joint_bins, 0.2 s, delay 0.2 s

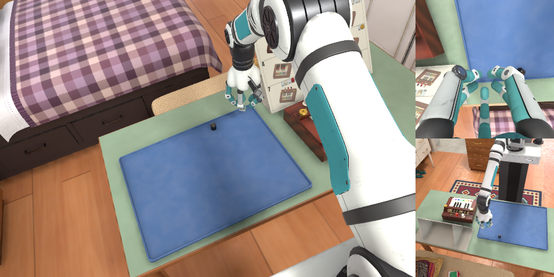R joints 8 60 69 0 51 -41, 719 -98 103, 0 0 -100, 84 54 -1, 27, tips 0 -21 146, 21 -7 146, 13 17 146, -13 17 147, -21 -7 146. Torso joints 765. Base. Camera 46 195 826, 63 -14 -77, -36 -92 -13

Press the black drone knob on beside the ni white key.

116 136 118 129 129 141 43 128 128 128 128 128 128 128 128 128 128 128 128 128 128 128 128 128 128 128
